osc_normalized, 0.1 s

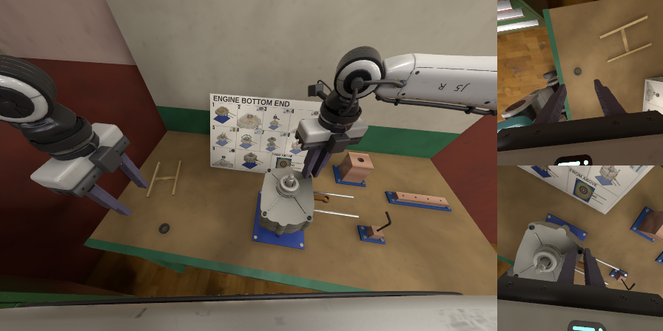R 418 -180 181, -1 0 -100, 14 -99 0, 16. L 345 270 196, 0 0 -100, 98 -17 0, 62. Base. Camera 146 -2 550, 63 -1 -77, -2 -100 0

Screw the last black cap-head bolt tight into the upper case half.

[0.000, 0.000, 0.000, 0.002, -0.004, 0.358, 0.75, 0.000, 0.000, 0.000, 0.000, 0.000, 0.000, 0.03, 0.000, 0.000, 0.000]
